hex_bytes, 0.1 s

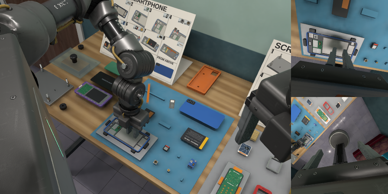R 160 305 159, 0 100 0, 43 0 -90, 110. L -52 740 534, 0 100 0, 81 0 -58, 20. Base. Camera 787, -1 73 69, 100 1 0

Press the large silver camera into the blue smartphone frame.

8008008008008008000007B292A80880B7FA80ED16800800800
